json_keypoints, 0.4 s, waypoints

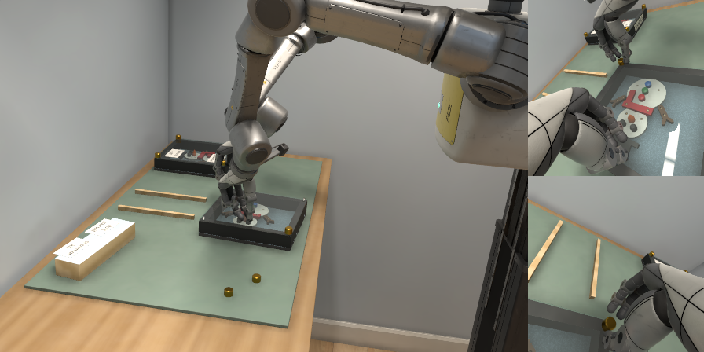R 626 -248 75, 0 0 -100, 92 -40 0, 25, tips 15 30 134, 26 71 135, 6 71 135, -11 44 71. L 544 -49 71, -24 -4 -97, -71 69 15, 5, tips 17 -40 135, 26 -61 135, 7 -61 135, -11 -43 71. Base. Camera 353 1172 635, 12 -93 -35, -99 -15 6
{"right": {"points": [626.5, -247.8, 195.0, 605.3, -239.0, 75.1, 646.6, -256.8, 74.9], "thumb": [15.2, 30.3, 133.9], "index": [25.8, 71.5, 135.1], "middle": [6.4, 71.5, 135.0], "ring": [-10.7, 43.5, 71.1]}, "left": {"points": [573.1, -44.1, 187.0, 534.8, -40.7, 72.6, 552.8, -58.1, 68.9], "thumb": [16.7, -39.8, 134.7], "index": [25.7, -61.1, 134.9], "middle": [6.8, -61.4, 135.4], "ring": [-10.5, -43.3, 71.4]}, "base": [0.0, 0.0, 0.000]}

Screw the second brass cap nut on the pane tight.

{"right": {"points": [626.4, -251.0, 188.4, 603.8, -249.3, 68.5, 648.3, -251.1, 68.4], "thumb": [15.2, 29.9, 133.9], "index": [25.5, 71.6, 134.9], "ring": [-11.3, 43.4, 70.8]}, "left": {"points": [573.0, -43.6, 180.3, 530.0, -36.6, 67.0, 555.5, -61.4, 61.5], "thumb": [16.6, -39.9, 134.7], "index": [26.0, -62.1, 135.3], "middle": [7.9, -80.2, 141.7], "ring": [-10.6, -43.3, 71.5]}, "base": [-0.1, -0.1, 0.000]}
